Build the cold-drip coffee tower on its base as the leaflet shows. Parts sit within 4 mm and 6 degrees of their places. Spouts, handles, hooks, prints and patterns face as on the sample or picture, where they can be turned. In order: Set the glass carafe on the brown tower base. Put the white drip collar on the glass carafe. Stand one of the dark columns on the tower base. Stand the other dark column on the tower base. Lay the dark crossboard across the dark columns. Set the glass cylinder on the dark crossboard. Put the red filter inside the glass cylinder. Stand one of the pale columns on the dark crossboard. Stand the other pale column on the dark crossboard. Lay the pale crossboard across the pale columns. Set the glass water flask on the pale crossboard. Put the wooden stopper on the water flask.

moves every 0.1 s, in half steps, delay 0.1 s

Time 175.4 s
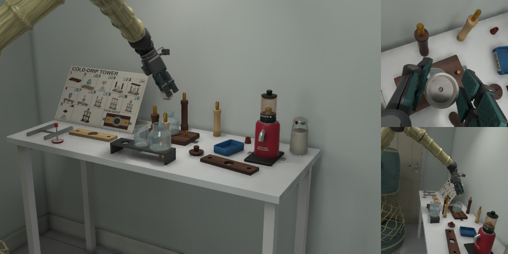C518 R480614722544588520542499409047e419506612

R502534502502492500500e509514505
R498518502502496498500
hold
hold
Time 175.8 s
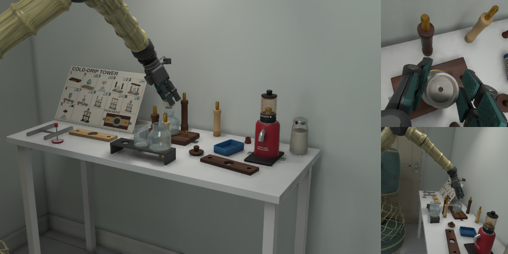C518 R480620723543587523547500412047e420507612

hold
R500506502
R500512502
R500516500
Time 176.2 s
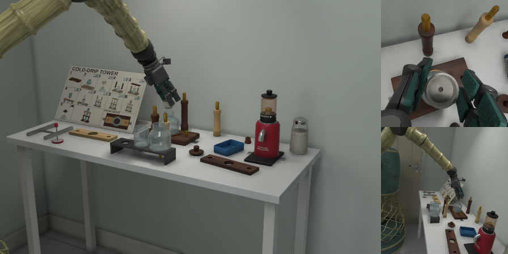C518 R480621723543587523547500412047e420508613

R500516500
R500516500
R500516500
R500514500
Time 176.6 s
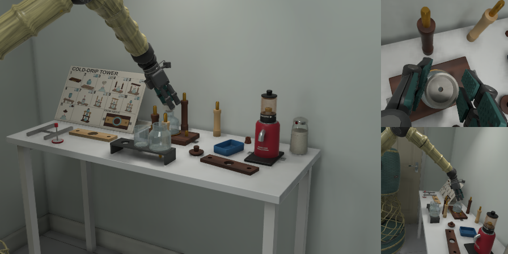C518 R480625723543587523547500412047e421510614

R500510500500500500526
hold
R498502502
hold
